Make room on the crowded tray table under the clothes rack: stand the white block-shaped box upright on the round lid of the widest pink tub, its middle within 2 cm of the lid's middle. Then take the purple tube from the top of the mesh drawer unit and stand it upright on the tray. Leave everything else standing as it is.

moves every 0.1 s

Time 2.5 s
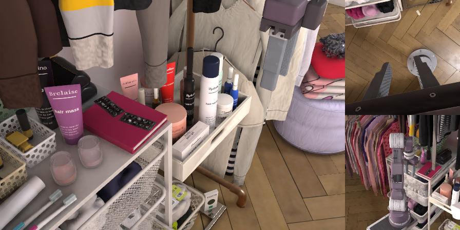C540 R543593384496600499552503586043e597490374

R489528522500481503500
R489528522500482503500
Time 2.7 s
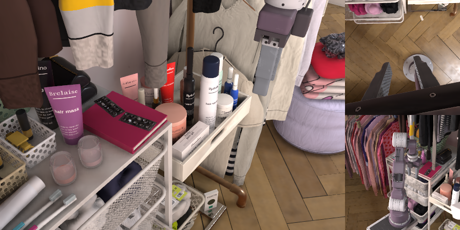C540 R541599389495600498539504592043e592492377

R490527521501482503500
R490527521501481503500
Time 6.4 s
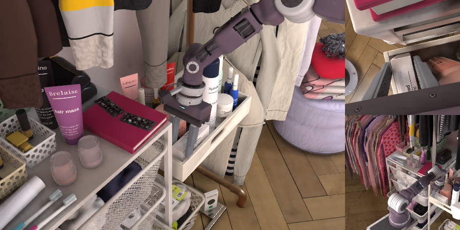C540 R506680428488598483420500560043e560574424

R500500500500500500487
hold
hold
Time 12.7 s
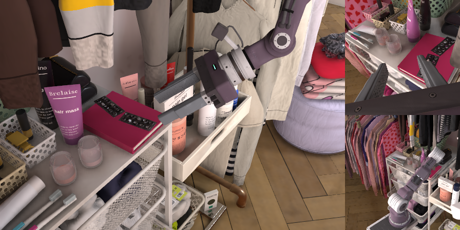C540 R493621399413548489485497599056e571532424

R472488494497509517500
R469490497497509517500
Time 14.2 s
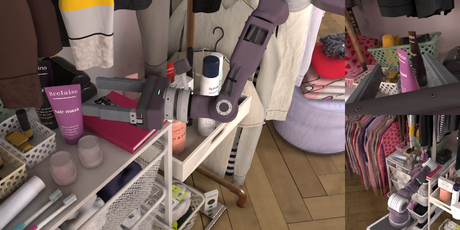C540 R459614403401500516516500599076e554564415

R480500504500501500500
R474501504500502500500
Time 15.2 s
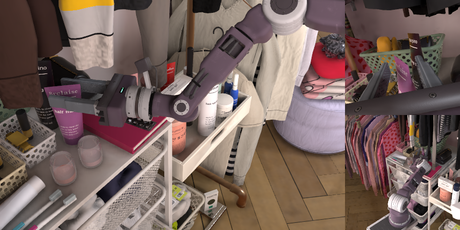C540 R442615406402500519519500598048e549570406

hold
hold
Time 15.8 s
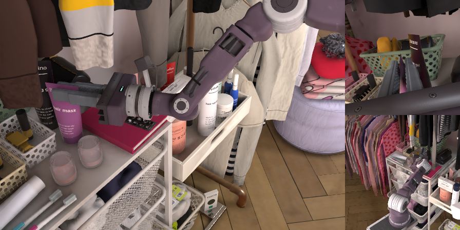C540 R442613406402500519519500598013e550570406

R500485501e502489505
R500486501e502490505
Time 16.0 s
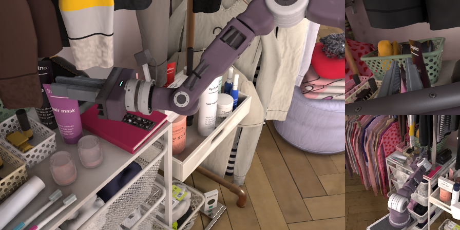C540 R442610406402500519519500598013e550567407

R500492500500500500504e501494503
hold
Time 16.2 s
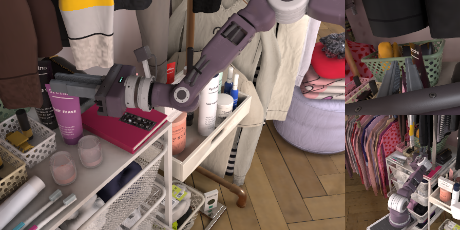C540 R442609406402500519519500598013e550566408

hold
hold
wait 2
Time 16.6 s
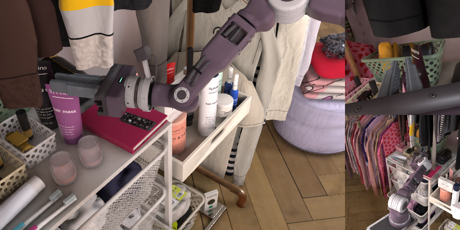C540 R442609406402500519519500598013e550566408

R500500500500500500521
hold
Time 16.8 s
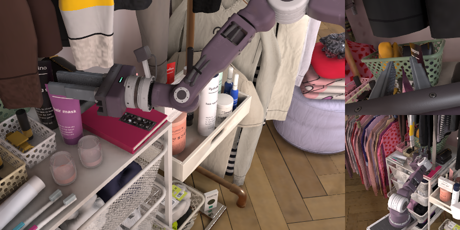C540 R442609406402500519519500598034e550566408

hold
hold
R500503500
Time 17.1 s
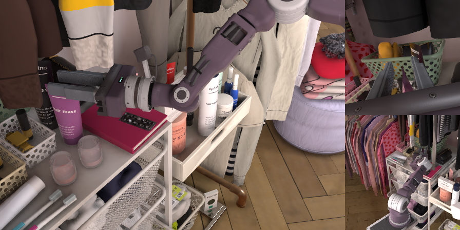C540 R442609406402500519519500598034e550566408

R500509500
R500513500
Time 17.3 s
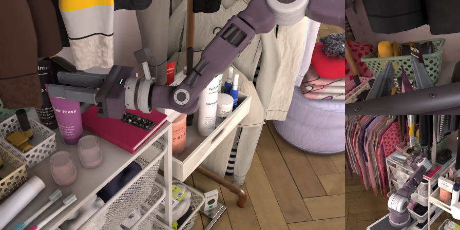C540 R442610406402500519519500598034e550567407

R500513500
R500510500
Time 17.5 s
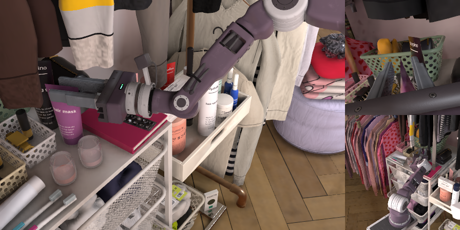C540 R442613406402500519519500598034e550570407

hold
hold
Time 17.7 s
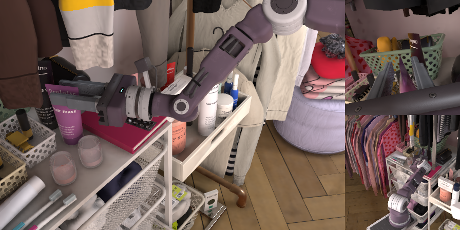C540 R442615405402500519519500598034e550571407

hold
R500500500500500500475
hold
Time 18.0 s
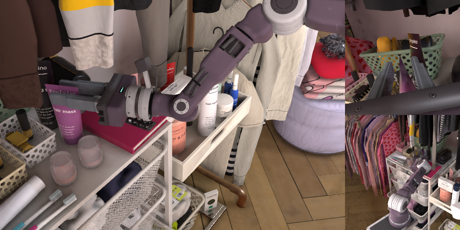C540 R442615405402500519519500598034e550571407

hold
hold
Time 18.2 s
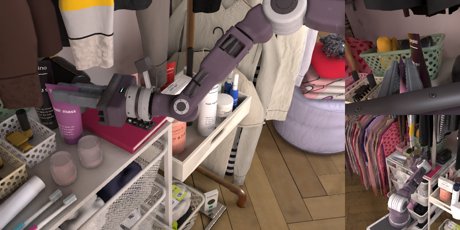C540 R442615405402500519519500598013e550571407

hold
hold
R500497500500500500496
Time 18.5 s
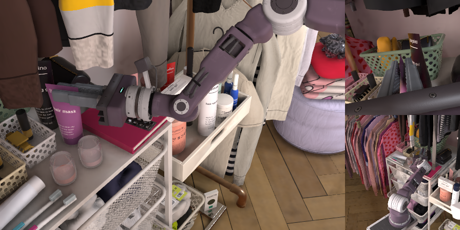C540 R442615405402500519519500598013e550571407

R500491500500500500504
R500486500
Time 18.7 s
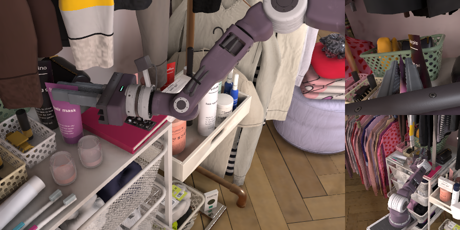C540 R442613405402500519519500598013e550569407

R500486500
R500488501
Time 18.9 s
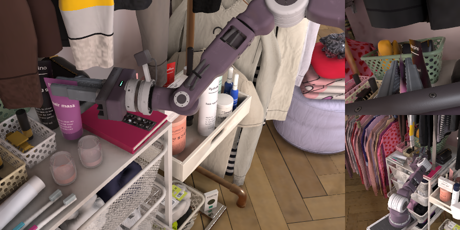C540 R442610405402500519519500598013e550566407

R500494500
hold
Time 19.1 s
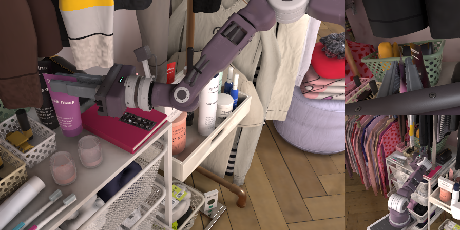C540 R442609406402500519519500598013e550565407

hold
hold
R500499500
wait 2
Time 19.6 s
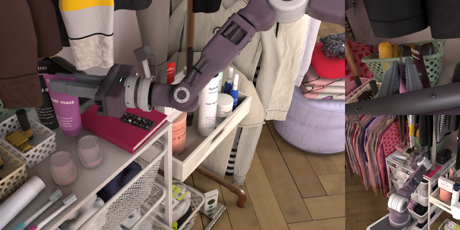C540 R442609405402500519519500598013e550565407

hold
R507499500
R517498499
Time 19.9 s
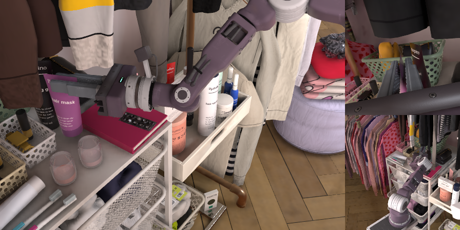C540 R443609405402500519519500598013e551565408

R530497498
R541496498
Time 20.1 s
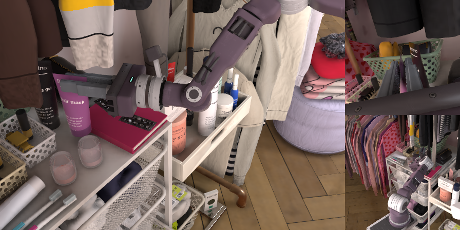C540 R449608405402500519519500598013e552561411

R549496497e514485521
R553496496e515487521
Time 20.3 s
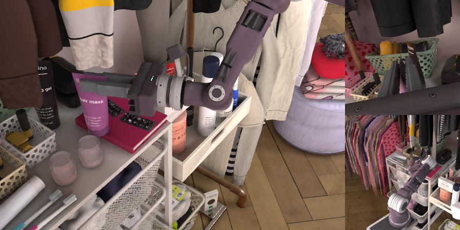C540 R460607404402501519519500598013e555557415

R555495496
R555495498
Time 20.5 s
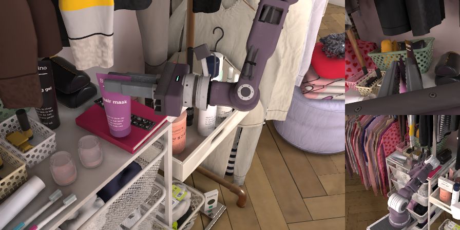C540 R472607403402501519519500598013e558554419

R554495501
R553497505
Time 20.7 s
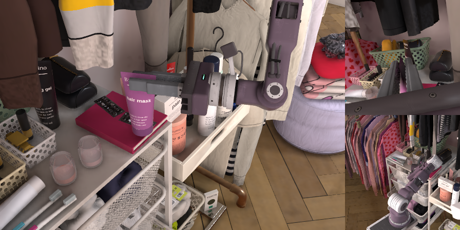C540 R484606403402501518518500598013e561552423

R550500517500499501500
R545503528
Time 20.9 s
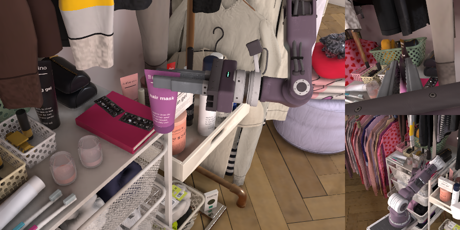C540 R495606406402501518518500598013e565552427

R539507537500499501500e532504532
R533512541500498501500
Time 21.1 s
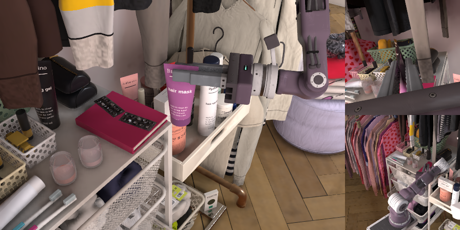C540 R503607414401500517517500599013e572552434

R529519543
R525525542501499500500
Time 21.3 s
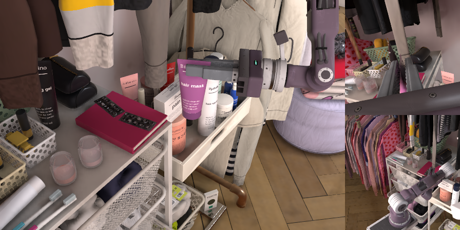C540 R510611423401500515515501599013e579554440

R521530541
R517533540500499499500
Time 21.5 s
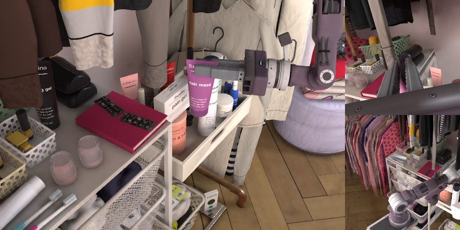C540 R514617432401499514514500599013e586559445

R515536540
R513538537500499499500
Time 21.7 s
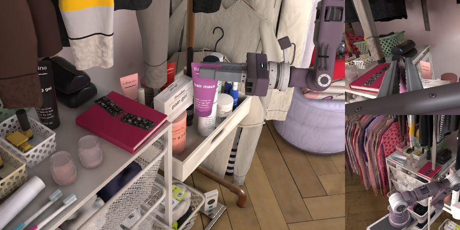C540 R517625441401499512512500599013e591565448

R507541530
R500543523
